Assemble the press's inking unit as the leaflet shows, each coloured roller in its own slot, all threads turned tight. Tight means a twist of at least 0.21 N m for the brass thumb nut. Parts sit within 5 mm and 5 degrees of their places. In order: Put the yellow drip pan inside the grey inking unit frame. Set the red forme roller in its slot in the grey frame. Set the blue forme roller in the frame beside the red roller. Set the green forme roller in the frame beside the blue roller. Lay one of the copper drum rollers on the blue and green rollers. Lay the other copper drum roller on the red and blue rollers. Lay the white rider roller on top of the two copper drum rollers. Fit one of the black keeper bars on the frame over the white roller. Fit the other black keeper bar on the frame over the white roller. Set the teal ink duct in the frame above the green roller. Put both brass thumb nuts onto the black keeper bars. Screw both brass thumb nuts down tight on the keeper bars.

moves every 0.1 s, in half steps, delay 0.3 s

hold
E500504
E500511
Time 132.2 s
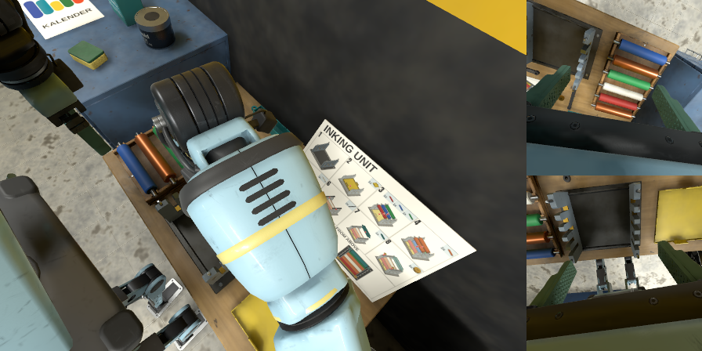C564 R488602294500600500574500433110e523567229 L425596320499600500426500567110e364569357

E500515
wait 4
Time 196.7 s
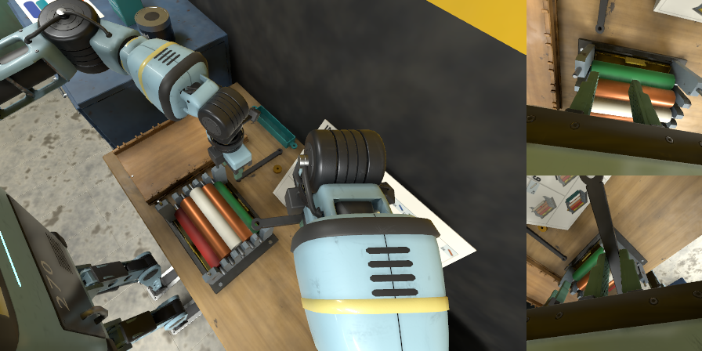C564 R523611284501600500520500402016e521561207 L488643327500600500561501421041e419577361

R488608493500460500500e510546498
R492582494500470500500e506534502
R494552495500480500500e503522503
R498522499e501510498
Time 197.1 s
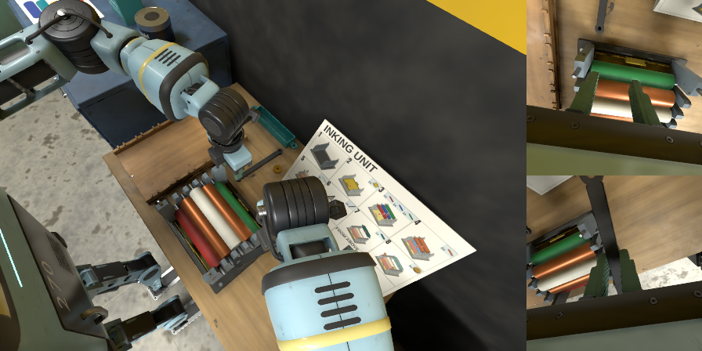C564 R514630278500600500552500414016e523569202 L488643326500600500561501421041e420577361

Re500504500
R500500500
R500498500
R497500500
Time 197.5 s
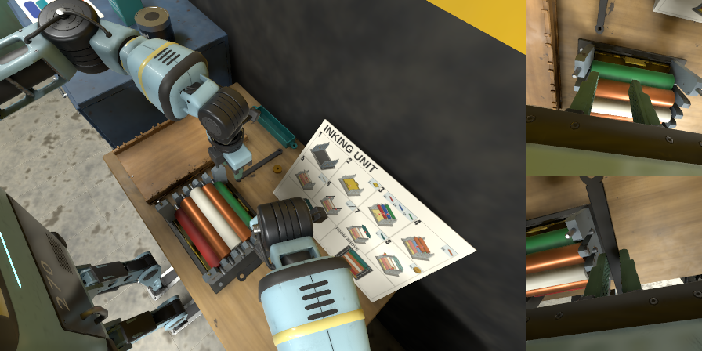C564 R513643277500600500565500424016e524574202 L488643326500600501561501421041e419577361

R489498501
R477498502
R459500505
R444502508
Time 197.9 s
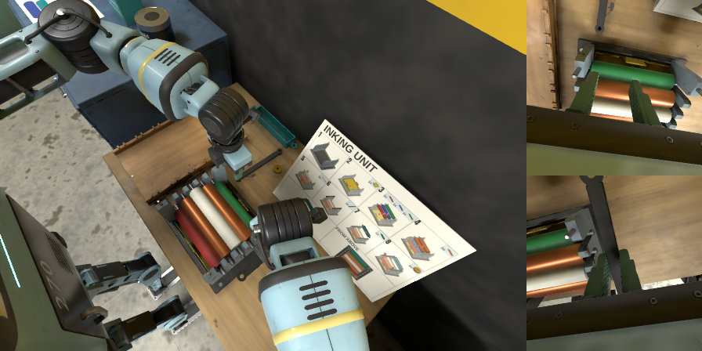C564 R513643277500600500565500424016e524574202 L488643326500600500561501421041e419577361

R435502509
R438502506500500503500e499492526
R452502504
R469500503
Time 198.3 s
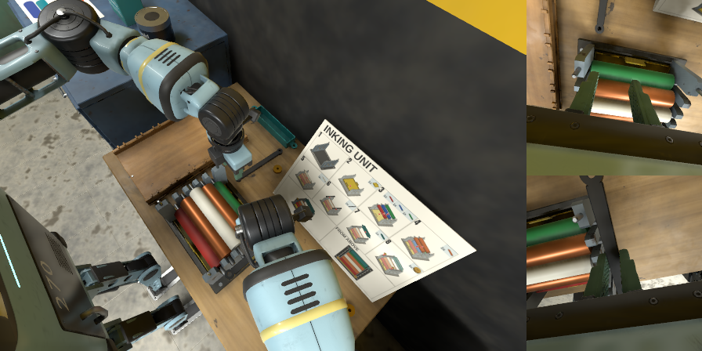C564 R505644278500600500565500424016e524574205 L488643326500600500561501421041e419577361

R486502501
R497510500
R500520500
R500526500
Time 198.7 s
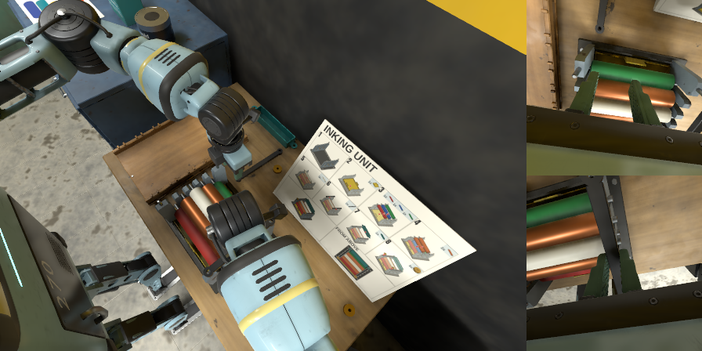C564 R494644279499600500564500424016e524573209 L488643326500600500561501421041e420577361

R500530500
R502532501
R500522500
R500512500501500498500
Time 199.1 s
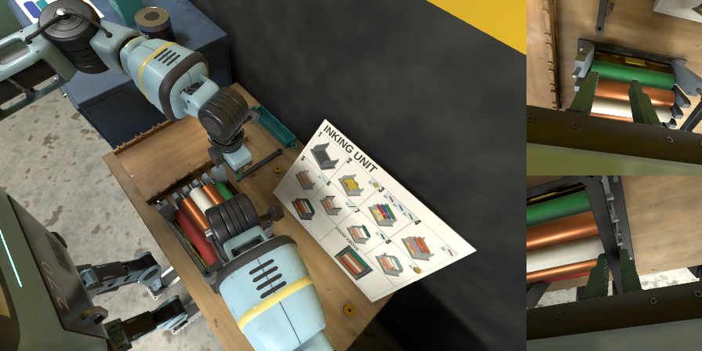C564 R493648279499600500565500424016e524575210 L488643326500600501561501421041e420577361

R500504500
R500502500
hold
hold
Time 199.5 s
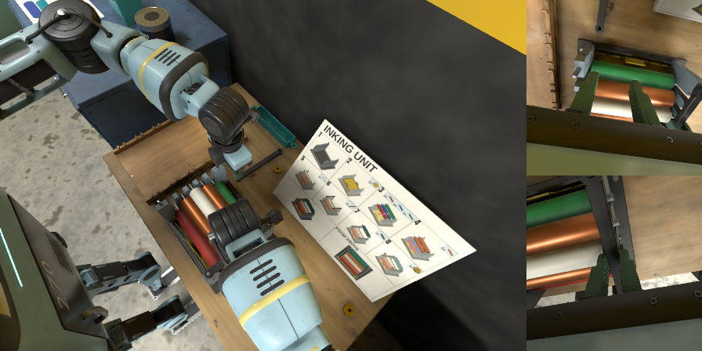C564 R494653279499600500565501424016e524578211 L488643326500600500561501421041e420577361

R500502500501500498510 L500502513
R500502500501500498507 L500508528500500500488
L500528544
R502498501 L501548555
R504488501500502500500 L501568558497500500500
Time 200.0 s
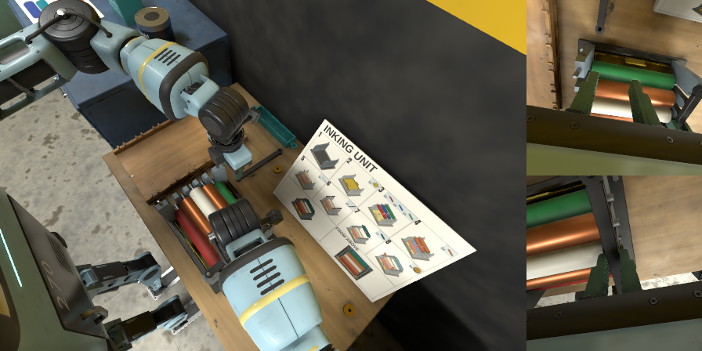C564 R494654279499600500565500424020e524579211 L488643327500600500561501421041e419577362

R513474503500508500527 L501580555e489542509
R532458506501520498500 L499586554e493542505
R550448505501530498500 L500584552e496544502
R562460507500538500500 L500582550
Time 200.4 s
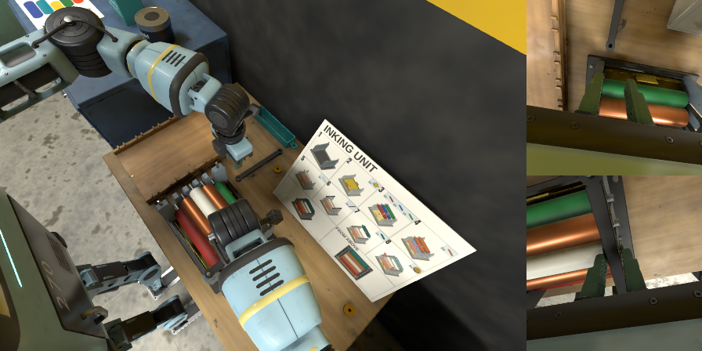C564 R494653279499600500564500423023e524578211 L488653338499600499561500421029e416584365

R566476508500542500500 L501574545
R552490507500532500500 L502556535
R533498504498520499500 L499536523
R517500501500510497500 L501516511
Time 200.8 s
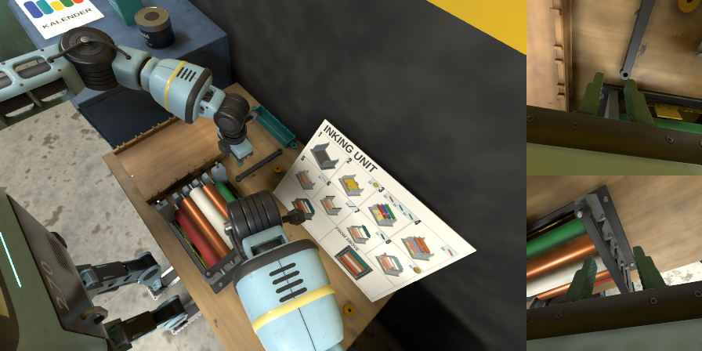C564 R506643281500600501543501410050e524574206 L488674351499600499561500421029e415596365

hold
R500500500500500500500
hold
B501499500
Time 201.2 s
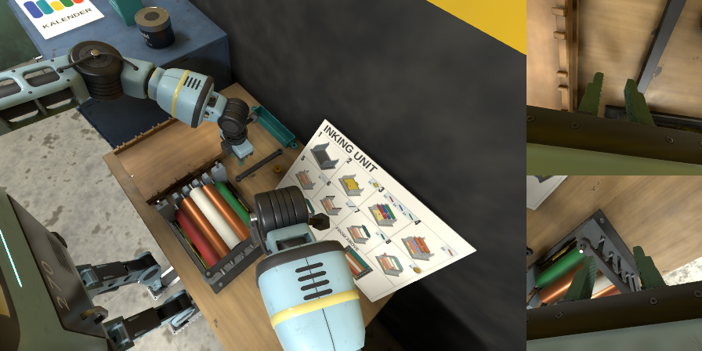C564 R512642281501600500530500405050e524574206 L488681355499600499561500421029e415600364

B508496500
B521489500
L504502501 B534481500
B542477500
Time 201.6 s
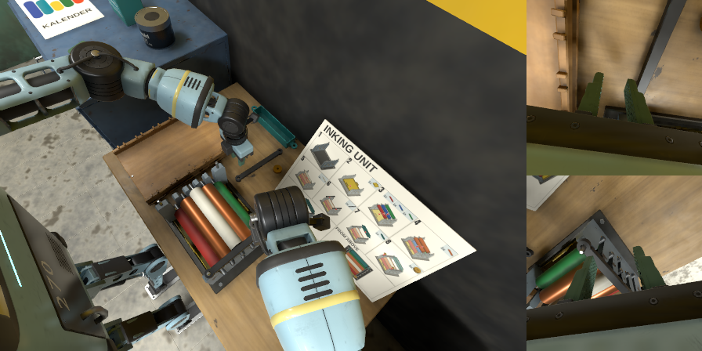C564 R512642281501600500530500405050e524574206 L488681355500600499561500421029e416600364

B542477500
B536481500
B523487500
B509495500
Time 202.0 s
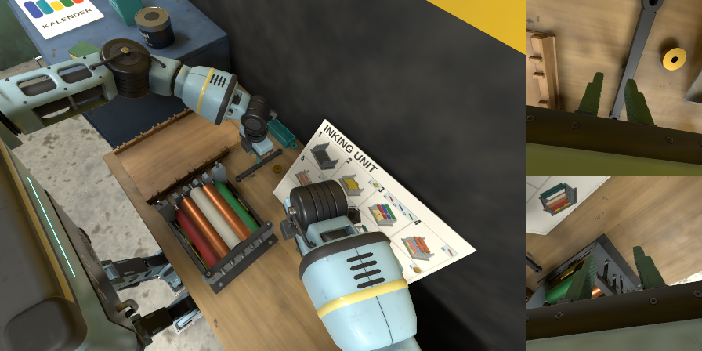C564 R530643285500600500530500405050e539574209 L505681359499600499561500421029e430600367

hold
hold
hold
hold
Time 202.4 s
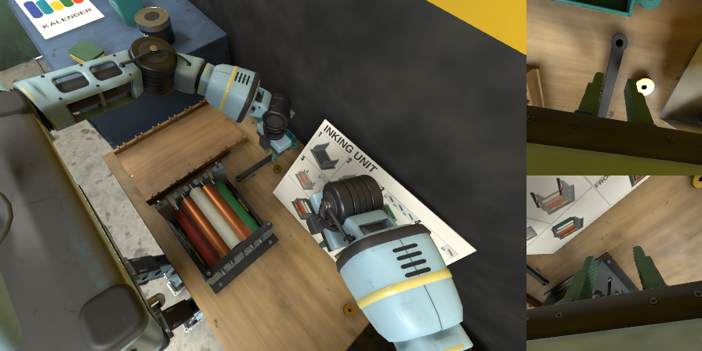C564 R540643287500600500530500405050e551574212 L515681361499600499561500421029e443600370

hold
hold
hold
L494506498
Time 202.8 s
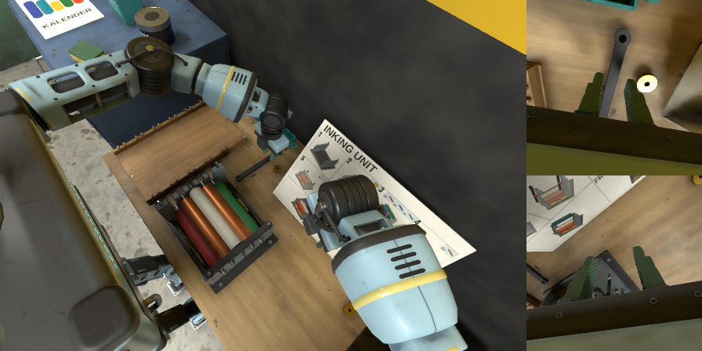C564 R538642287501600500530500405050e551574212 L514681361499600499561500421029e442600370

L490516494
L486526491
L488528493
L491524495
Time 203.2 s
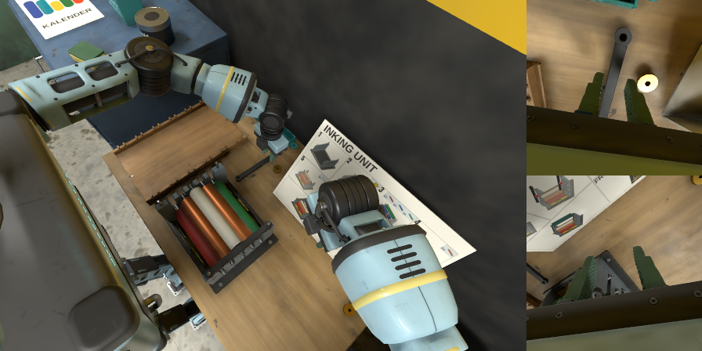C564 R538642287501600500530500405050e551574212 L513682360499600499561500421029e441600370

L496518499
hold
hold
L501500498501500498471
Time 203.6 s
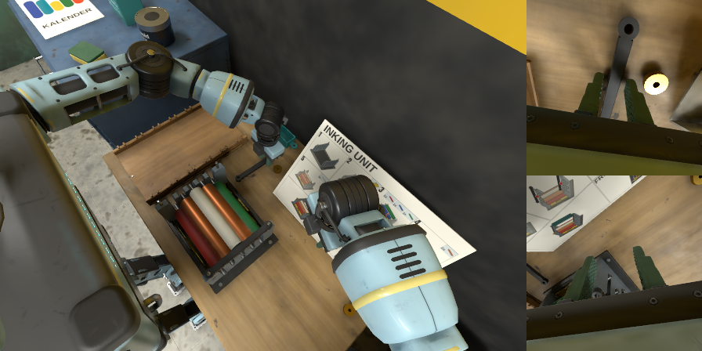C564 R538642287501600500530500405050e551574212 L511687359499600499561500421029e440603370

hold
hold
hold
L499498502
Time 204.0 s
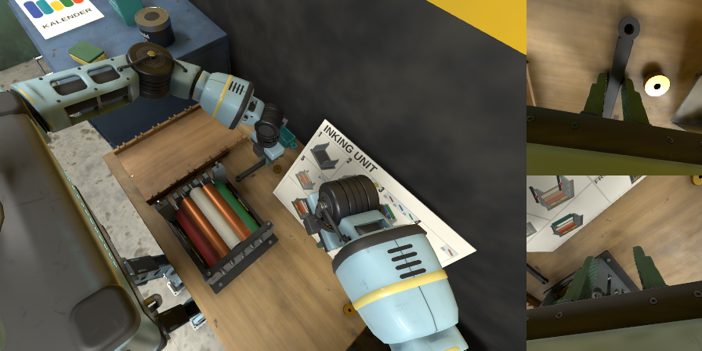C564 R538642287501600500530500405050e551574212 L511688359500600500561500421016e440603370

L499486502
L500466500
L501436498
L500410497e494448516
L498394499499498502500e493438515
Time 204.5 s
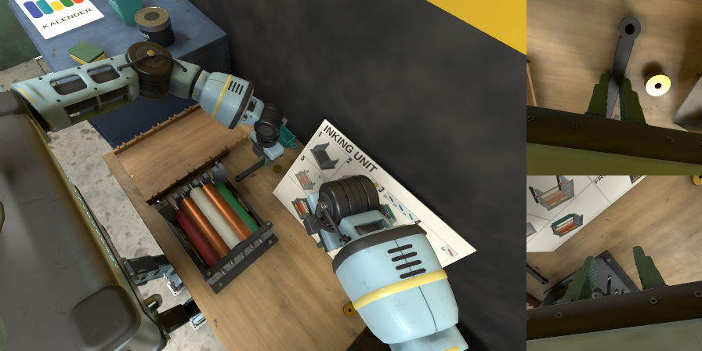C564 R539642287501600500530500405050e551574212 L511687359500600500561500421016e440603371

L498388499e491438514
L498388499e491440511
L495394496e491444508
L484408484500498500500e485450508
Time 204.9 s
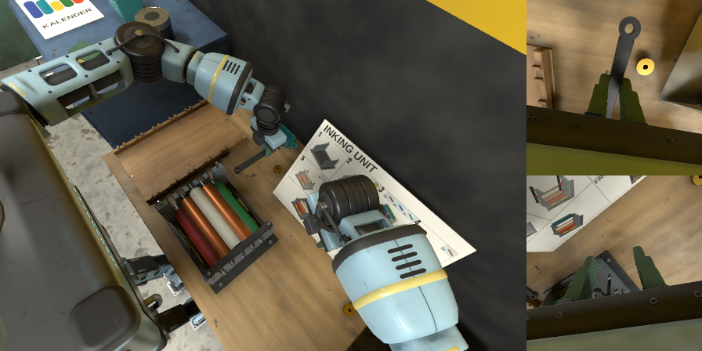C564 R538642287501600500530500405050e551574212 L511669359500600500561500421016e438592374

L468432470e477462512
L447466451e469476518
L432492435499498502500e468486520
L422508427e469494518
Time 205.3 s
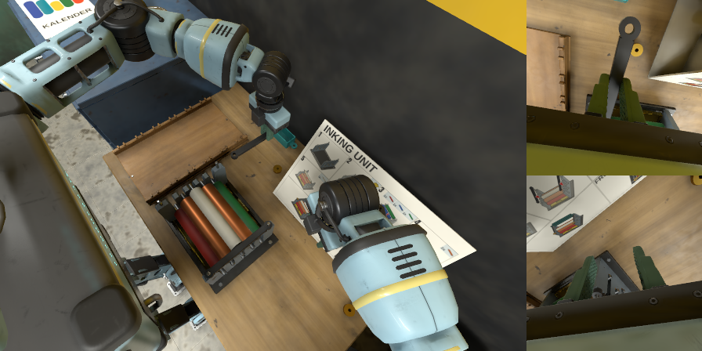C564 R539642287501600500530500405050e551574212 L510647357500600500562500422016e435580376

L421506426500498500500e473494514
L421508426e481498510
L427510431499498502500e489498507
L446508450e495498503
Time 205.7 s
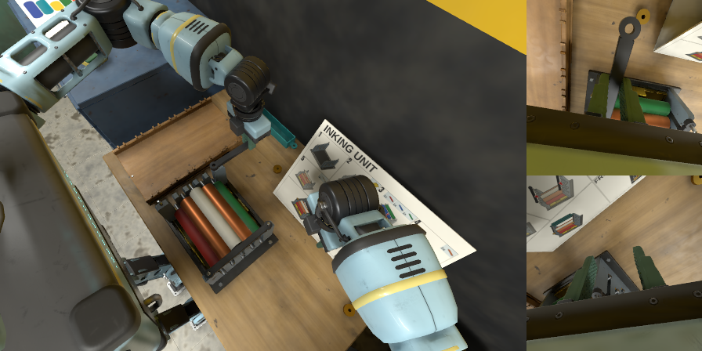C564 R538642287501600500530500405050e551574212 L496643344500600500563500423016e428576381

L466504466
L483502483
hold
hold
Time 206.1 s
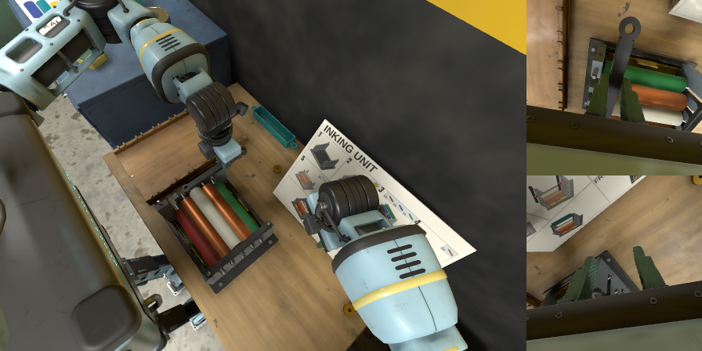C564 R538642287501600500530500405050e551574212 L481644330500600500564500423016e425575382

hold
L487500497
L470502493
L449504489
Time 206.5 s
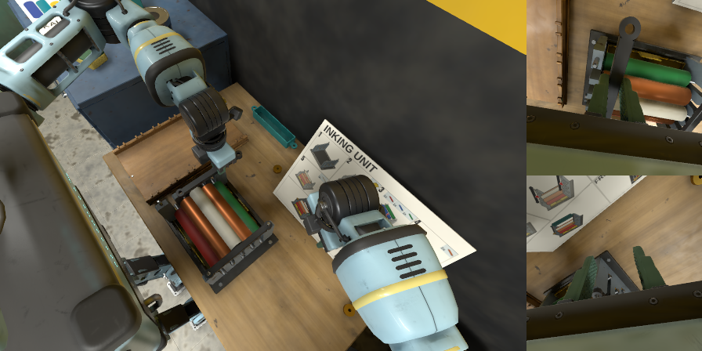C564 R538642287501600500530500405050e551574212 L478645328500600499564500423016e425576382

L436506486
L445504488500500503500
L462502492
L483506496
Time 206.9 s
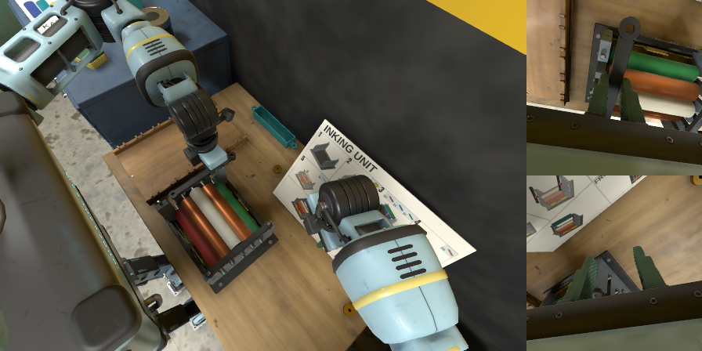C564 R539642287501600500530500405050e551574212 L472645327500600499564500423016e421576384

L496512499
L498520499e504506498
L500526500e504508498
L500528500
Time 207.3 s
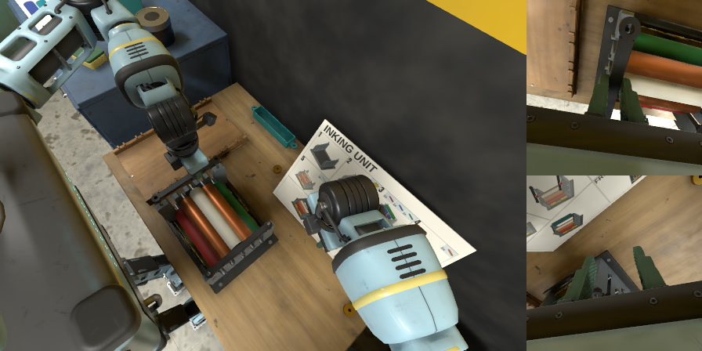C564 R538642287501600500530500405050e551574212 L463647325499600500564500423016e418577386

L500528500
L500522500
L501512498
L500506500
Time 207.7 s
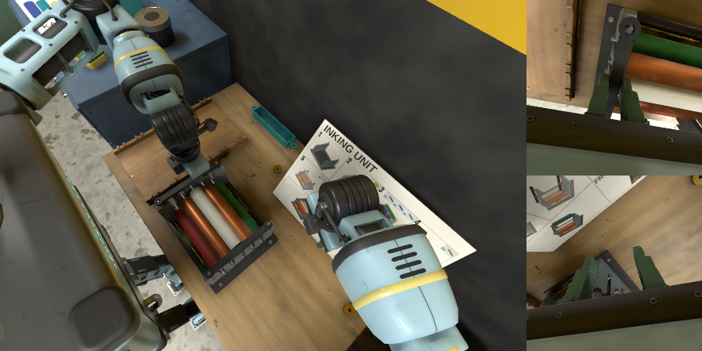C564 R538642287501600500530500405050e551574212 L463652325499600500564501423016e419579385

hold
hold
hold
L500498500
